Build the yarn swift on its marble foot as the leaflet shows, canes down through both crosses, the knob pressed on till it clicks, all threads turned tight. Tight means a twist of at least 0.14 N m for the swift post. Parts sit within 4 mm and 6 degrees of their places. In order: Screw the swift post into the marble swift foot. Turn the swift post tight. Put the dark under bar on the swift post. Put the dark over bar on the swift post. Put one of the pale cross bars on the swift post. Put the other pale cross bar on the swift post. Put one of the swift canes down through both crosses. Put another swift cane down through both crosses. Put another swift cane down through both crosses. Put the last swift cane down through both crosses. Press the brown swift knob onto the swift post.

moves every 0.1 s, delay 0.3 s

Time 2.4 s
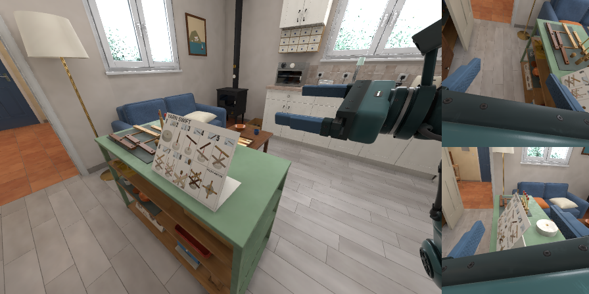C529 R535515325429507570566472570110e608578280 L388522291441549564573500568110e381514195 E500529

hold
R500498500 L500498500
R500494500e500494500 L500494500e500494500
R500488500e500488499 L500488500e500487500
R500482500e500482499 L500482500e500481500
R500477500e500477501 L500477500e500479500
R500472500e500473504 L500473500e501476501
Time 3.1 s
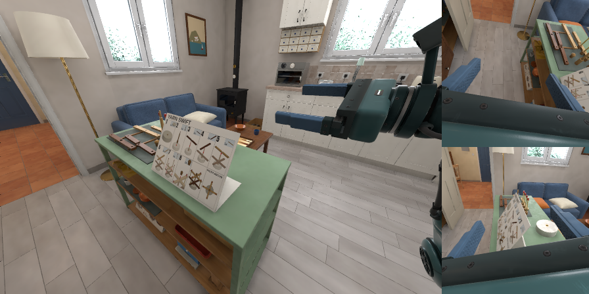C529 R535514325429507570566472570110e608578280 L388521291441549564573500568110e381514195 E500529

R500475500e500475502 L500475500e501477500
R500479500e500479500 L500478500e500479500
R500480500e500480500 L500480500e500480500
R500480500e500480500 L500481500e500480500
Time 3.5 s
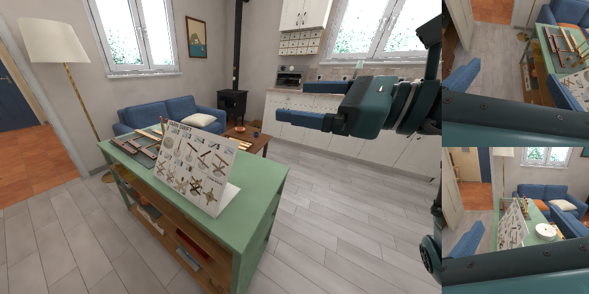C529 R535513325429507570566472570110e608578281 L388520291441549564573500568110e381515195 E500529

R500480500e500480500 L500480500e500480500
R500481500e500481499 L500481500e500481500
R500480500e500480499 L500480500e500480500
R500478500e500478500 L500478500e500479500
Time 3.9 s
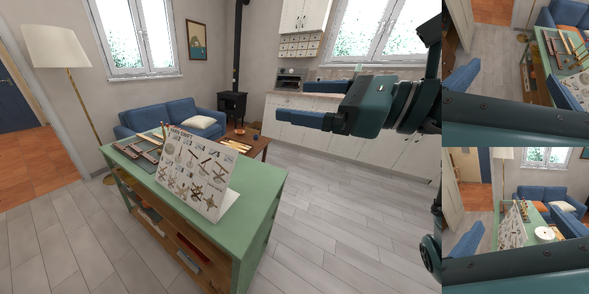C529 R535513325429507570566472570110e608577281 L388520291441549564573500568110e381515195 E500529

R500479500e500479500 L500479500e500479500
R500479500e500480500 L500479500e500479500
R500480500e500481499 L500480500e500480500
R500480500e500480500 L500480500e500479500
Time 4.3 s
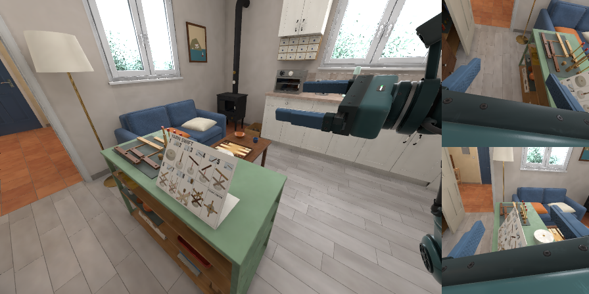C529 R535513325429507570566472570110e608577281 L388520291441549564573500568110e381515195 E500529

R500481500e500481499 L500481500e500480500
R500484500e500483497 L500484500e499481499
R500489500e500489496 L500489500e499486499
R500495500
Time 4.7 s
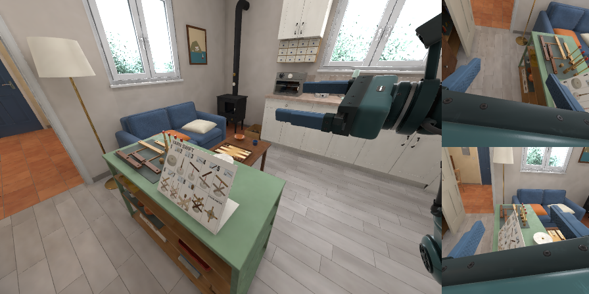C529 R535513325429507570566472570110e608578281 L388520291441549564573500568110e381515195 E500529

hold
hold
hold
hold
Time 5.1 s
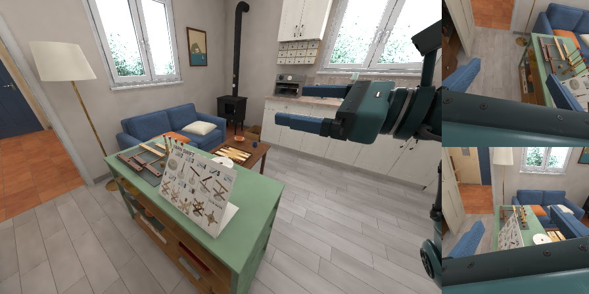C529 R535515325429507570566472570110e608578280 L388522291441549564573500568110e381514195 E500529

R500487501
R500475502
R500470501
R500473499
R500483498
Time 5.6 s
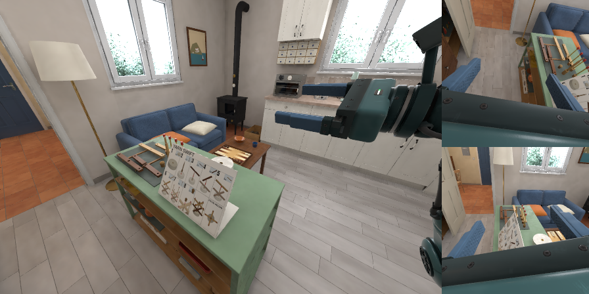C529 R535513325429507570566472570110e608576281 L388522291441549564573500568110e381514195 E500529

hold
hold
hold
B500502502
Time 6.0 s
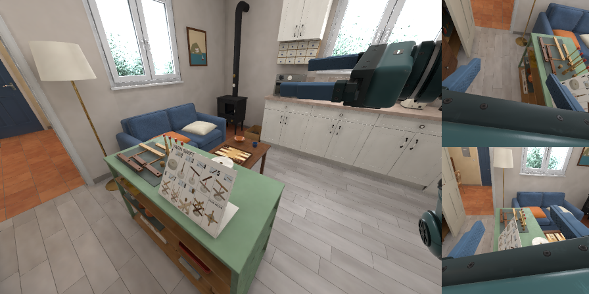C529 R535502325429507570566472570110e608566287 L388522291441549564573500568110e381514195 E500529

B501506506
B502513513
B502520519
B502526525
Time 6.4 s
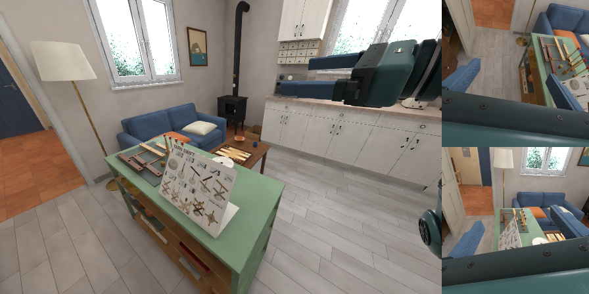C529 R535502325429507570566472570110e608566286 L388522291441549564573500568110e381514195 E500529

B503531530
B504533533
B504534533
B503534533
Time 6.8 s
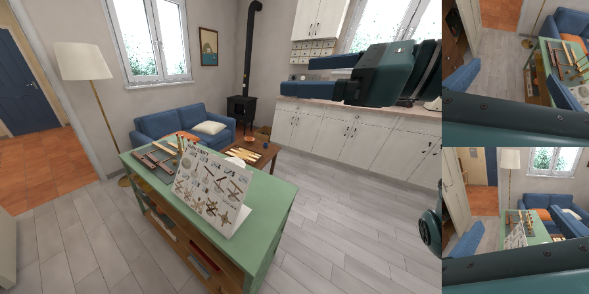C529 R535502325429507570566472570110e607566287 L388522291441549564573500568110e381514195 E500529

B503533532
B503529529
B502524524
R502500500 B502519519
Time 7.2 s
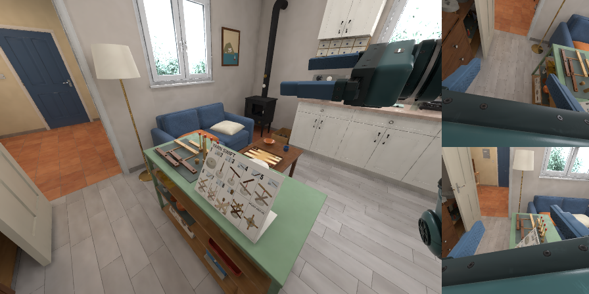C529 R535502325429507570566472570110e607566286 L388522291441549564573500568110e381514195 E500529

B501512513
B501505506
B503503501
B510505499
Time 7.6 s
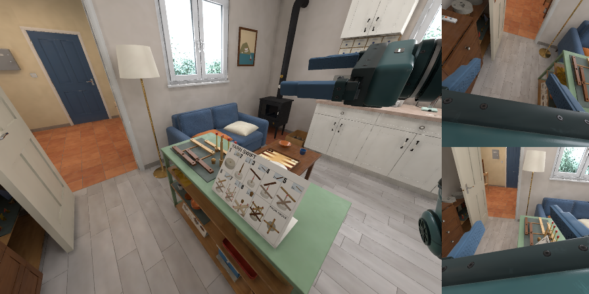C529 R535502325429507570566472570110e609566286 L388522291441549564573500568110e382514195 E500529

B518510499
B525515500
B532520500
B538523500
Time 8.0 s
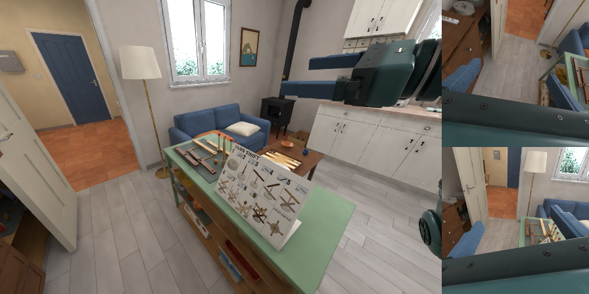C529 R535502325429506570566472570110e608566286 L388522291441549564573500568110e381514194 E500529

B544526500
B549529500
B554532500
B557534500
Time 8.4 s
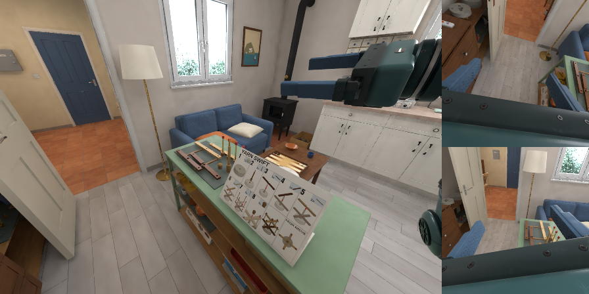C529 R535502325429507570566472570110e607566287 L388522291441549564573500568110e381514195 E500529

B559535500
B560536500
B562537500
B561536500
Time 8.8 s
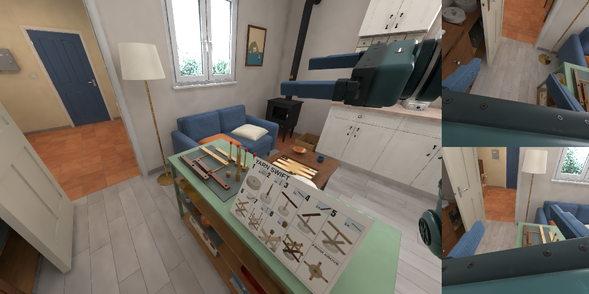C529 R535502325429507570566472570110e609566283 L388522291441549564573500568110e383514192 E500529

B561535500
B558534500
B555533500
B550530500
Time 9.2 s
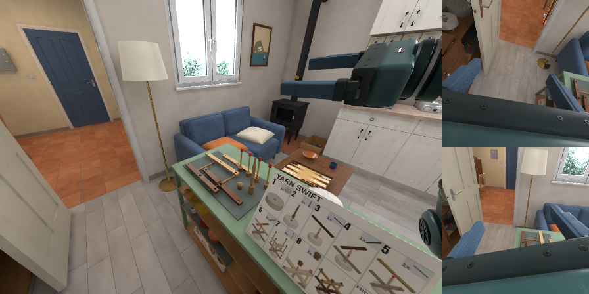C529 R535502325429507570566472570110e610566283 L388522291441549564573500568110e383514191 E500529

B545527500
B540524500
B534520500
B528516500
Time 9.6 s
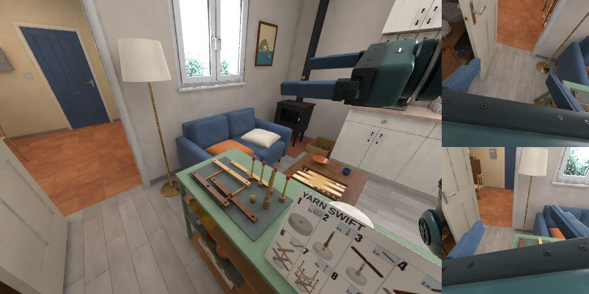C529 R535502325429507570566472570110e609566284 L388522291441549564573500568110e383514192 E500529

B521512500
B513508500
B506503500
hold
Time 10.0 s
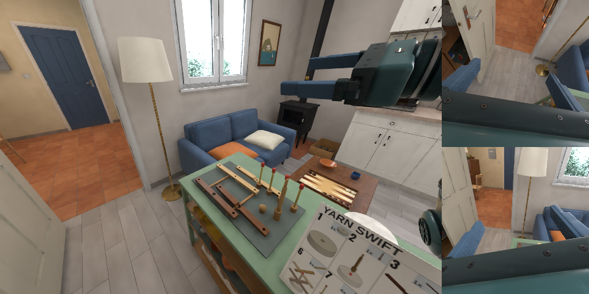C529 R535502325429507570566472570110e608566285 L388522291441549564573500568110e382514193 E500529

hold
hold
hold
E499501
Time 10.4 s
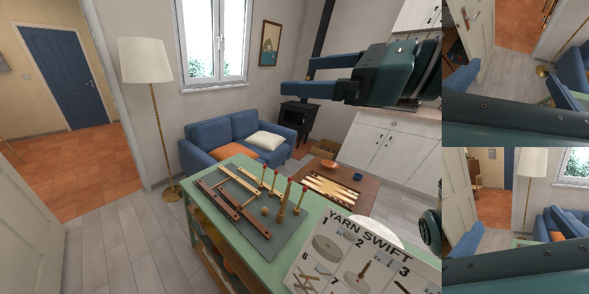C529 R535502325429507570566472570110e607566287 L388522291441549564573500568110e381514195 E500529

E485511
E461527
E440541
E438543
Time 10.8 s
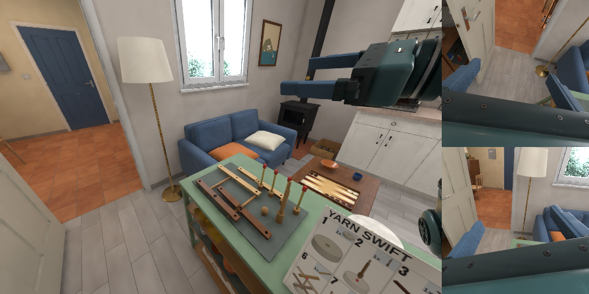C529 R535502325429507570566472570110e607566287 L388522291441549564573500568110e381514194 E500529

E457530
hold
hold
hold
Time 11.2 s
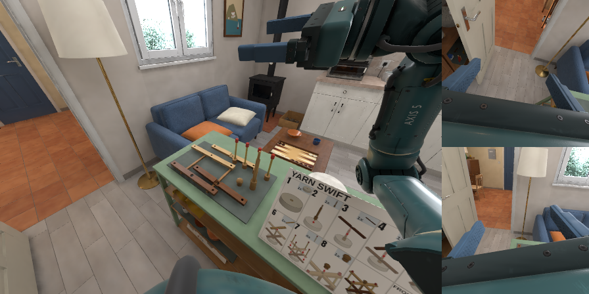C538 R512498331415507552549472583110e591562310 L376518266428549549556500583110e391511170 E487538

hold
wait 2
R499505504499499497460
R498510509498498493460
R498518516496498489460
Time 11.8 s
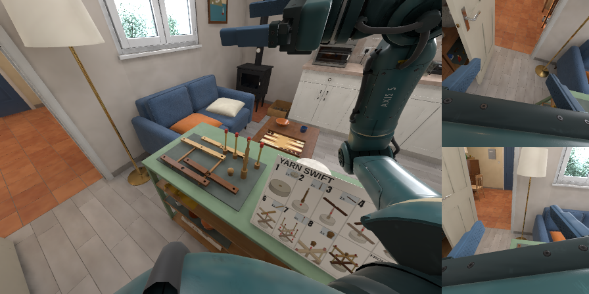C540 R507498332413507548545472585110e587562315 L375517260426549546552500585110e394510165 E484540

R497525521495497485460
R498530523495496482460
R499533523494496481460
R502536522494496482468
